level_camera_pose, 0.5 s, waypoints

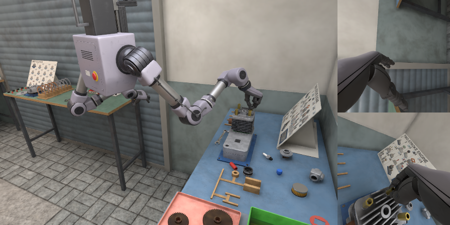R 430 503 1111, 1 100 1, 98 -1 18, 0, tips 12 40 123, 21 59 126, 5 45 120, -12 44 55, -28 41 51. L -238 597 1493, -24 74 63, -90 8 -44, 96, tips 15 12 123, 26 -105 124, 5 -106 125, -16 -106 122, -40 -102 103. Base. Camera 707, -2 42 91, 100 6 0
R608626528501600501598499518000t500500500i500500500m500500500r500500500l500500500 L441649623476574563410508456096t500500500i500500500m500500500r500500500l500500500 B500500500

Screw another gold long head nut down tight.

R608626528500600501599500512000t518544469i498466481m500488491r500499500 L441649623476574563411509456096
